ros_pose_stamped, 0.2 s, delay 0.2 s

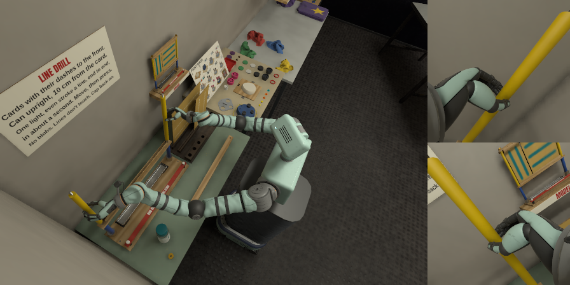R 676 108 475, 56 81 -17, 82 -57 0, 18, tips 12 23 104, 17 53 105, 3 54 105. L 666 670 474, 92 34 -18, 35 -94 0, 19, tips 12 -22 104, 18 -53 105, 4 -53 105. Base. Camera 159 730 1481, 19 -51 -84, -87 -48 10
right_pose: {position: {x: 0.6763, y: 0.1078, z: 0.4750}, orientation: {x: -0.677, y: -0.353, z: -0.573, w: 0.299}}
right_gripper: {position: 0.0184}
right_thumb: {thumb_x: 0.0117, thumb_y: 0.0226, thumb_z: 0.1042}
right_index: {index_x: 0.0165, index_y: 0.0532, index_z: 0.1052}
right_middle: {middle_x: 0.0032, middle_y: 0.0539, middle_z: 0.1052}
left_pose: {position: {x: 0.6659, y: 0.6699, z: 0.4741}, orientation: {x: -0.755, y: -0.136, z: -0.631, w: 0.112}}
left_gripper: {position: 0.0185}
left_thumb: {thumb_x: 0.0123, thumb_y: -0.0221, thumb_z: 0.1044}
left_index: {index_x: 0.0175, index_y: -0.0530, index_z: 0.1048}
left_middle: {middle_x: 0.0037, middle_y: -0.0534, middle_z: 0.1048}
base: {forward: 0.0000, left: 0.0000, turn_left: 0.000}

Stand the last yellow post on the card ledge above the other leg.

right_pose: {position: {x: 0.6781, y: 0.1084, z: 0.4662}, orientation: {x: -0.681, y: -0.352, z: -0.567, w: 0.300}}
right_gripper: {position: 0.0034}
right_thumb: {thumb_x: 0.0139, thumb_y: 0.0415, thumb_z: 0.0983}
right_index: {index_x: 0.0164, index_y: 0.0402, index_z: 0.1004}
right_middle: {middle_x: 0.0032, middle_y: 0.0474, middle_z: 0.1029}
left_pose: {position: {x: 0.6691, y: 0.6730, z: 0.4661}, orientation: {x: -0.759, y: -0.140, z: -0.627, w: 0.107}}
left_gripper: {position: 0.0039}
left_thumb: {thumb_x: 0.0141, thumb_y: -0.0401, thumb_z: 0.0993}
left_index: {index_x: 0.0171, index_y: -0.0426, index_z: 0.1012}
left_middle: {middle_x: 0.0039, middle_y: -0.0470, middle_z: 0.1023}
base: {forward: 0.0000, left: 0.0001, turn_left: 0.000}
